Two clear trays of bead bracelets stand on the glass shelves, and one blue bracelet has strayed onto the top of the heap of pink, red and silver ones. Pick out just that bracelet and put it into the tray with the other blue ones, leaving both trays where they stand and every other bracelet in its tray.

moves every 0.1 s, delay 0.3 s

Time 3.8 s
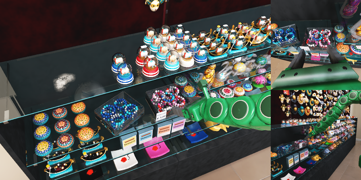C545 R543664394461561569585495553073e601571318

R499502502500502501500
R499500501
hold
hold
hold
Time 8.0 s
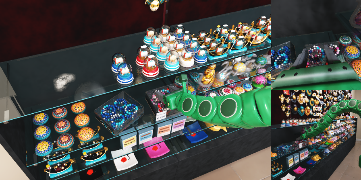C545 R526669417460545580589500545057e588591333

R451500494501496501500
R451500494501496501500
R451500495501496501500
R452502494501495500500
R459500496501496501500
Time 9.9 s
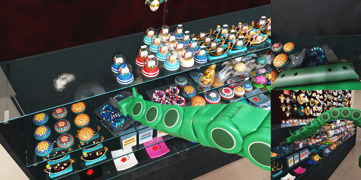C545 R480672413450543575583500556057e553605326

hold
hold
hold
R503496497
R506491491
R512490481500500500512
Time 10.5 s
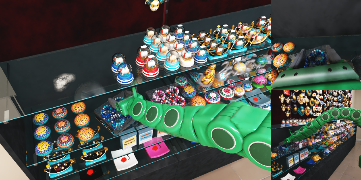C545 R480672413450543575583500556068e554605326

R520494471499500499500
R527499462498500498523e517474480
R529498458498500498500
R531499456496501497500
R530494456494501496500
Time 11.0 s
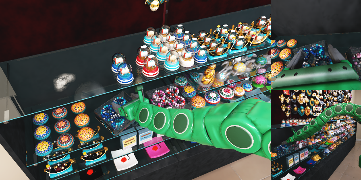C545 R486669403449543575583500556087e558598321

R529493458492500495500
R526491462492500495500e512469470
R521495468493500495500
R515495479496500496500
R509498488497500498500
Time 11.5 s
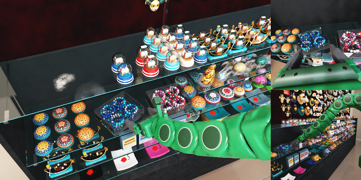C545 R501666382452551571583500556092e570582309

R504500495498501499500
R501500499
hold
hold
hold
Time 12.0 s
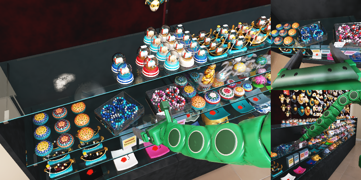C545 R508664371455558567583500556092e572574300

hold
hold
hold
hold
hold
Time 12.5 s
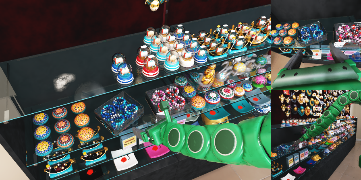C545 R508664371455559567583500556092e572574299

hold
hold
hold
hold
hold
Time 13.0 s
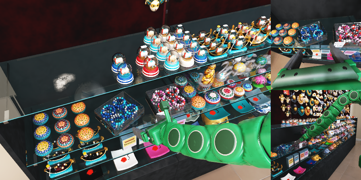C545 R508664371455559567583500556092e572574299

done
